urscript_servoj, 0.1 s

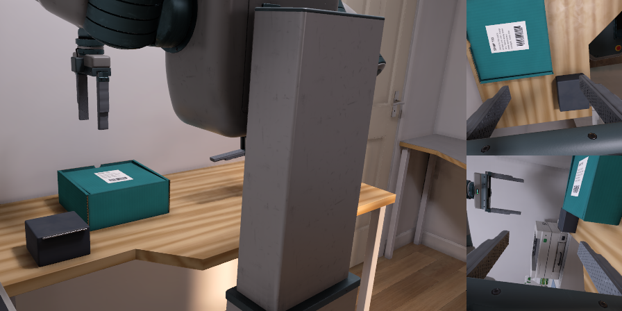R joints 55 71 -99 98 1 58 -45, 443 -257 221, 5 99 -9, 0 -9 -100, 115. L joints 112 25 -120 118 -81 63 -7, 510 94 298, 0 0 -100, -100 4 0, 115. Torso joints 885. Base. Camera -571 583 547, 71 -65 -27, -66 -75 6
servoj([0.9587, 1.2468, -1.7331, 1.7171, 0.0236, 1.0037, -0.7772]) # right
rq_move(26) # right
servoj([1.9484, 0.4409, -2.0897, 2.0534, -1.4126, 1.1073, -0.1289]) # left
rq_move(26) # left
set_torso([0.885])
set_base([0.000, 0.000, 0.0000])

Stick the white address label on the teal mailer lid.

servoj([0.9586, 1.2474, -1.7328, 1.7152, 0.0232, 1.0081, -0.7774]) # right
servoj([1.9497, 0.4424, -2.0890, 2.0540, -1.4058, 1.1125, -0.1329]) # left
set_base([0.000, 0.000, 0.0005])
